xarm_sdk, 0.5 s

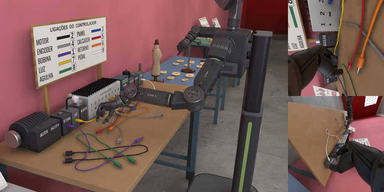R 450 -368 224, 58 5 -81, -9 100 0, 14, tips 12 21 104, 13 58 105, 6 36 62, -8 34 55, -18 33 50. L 542 570 53, 17 68 -71, -97 22 -2, 18, tips 12 -18 104, 13 -60 106, 6 -37 62, -8 -34 55, -18 -33 50. Base. Camera -164 1731 652, 36 -87 -33, -92 -39 2
right.set_servo_cartesian([450.2, -368.1, 223.7, -179.8, 35.4, -174.7])
right.set_gripper_position(145)
right.move_thumb(12.5, 20.7, 104.4)
right.move_index(12.7, 57.7, 105.4)
right.move_middle(5.7, 36.3, 61.7)
right.move_ring(-8.3, 33.6, 55.5)
right.move_little(-18.1, 33.0, 50.0)
left.set_servo_cartesian([541.8, 570.0, 53.2, -178.4, 44.8, -101.7])
left.set_gripper_position(188)
left.move_thumb(12.3, -18.2, 104.4)
left.move_index(12.9, -60.2, 105.6)
left.move_middle(5.6, -37.1, 62.4)
left.move_ring(-8.4, -33.8, 55.5)
left.move_little(-18.0, -33.2, 49.7)
base.move(0.0, 0.0, 0.0)

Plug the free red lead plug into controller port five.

right.set_servo_cartesian([450.3, -368.0, 223.7, -179.8, 35.5, -174.7])
right.set_gripper_position(149)
right.move_thumb(12.6, 20.7, 104.4)
right.move_index(12.5, 56.9, 105.3)
right.move_middle(5.7, 36.4, 61.9)
right.move_ring(-8.3, 33.5, 55.5)
right.move_little(-17.6, 33.2, 49.5)
left.set_servo_cartesian([541.1, 585.6, 28.2, -178.9, 45.2, -101.6])
left.set_gripper_position(183)
left.move_thumb(12.3, -18.3, 104.5)
left.move_index(12.8, -60.3, 105.5)
left.move_middle(5.5, -37.1, 62.4)
left.move_ring(-8.4, -33.8, 54.8)
left.move_little(-17.8, -33.2, 49.7)
